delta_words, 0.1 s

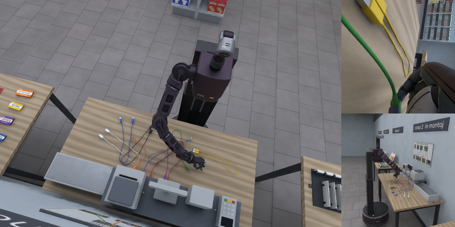R 286 1371 249, 34 68 -65, 89 0 46, 2, tips 16 28 91, 15 48 92, 6 37 55, -8 34 49, -18 34 45. Base. Camera 2210, 5 90 43, 100 -6 0

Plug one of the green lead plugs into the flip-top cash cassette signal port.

R right 54 up 22 near 31 tipnear 1 ccw 2 tipright 1 close 2t503524483i506477481m500501498r500500500l500501499
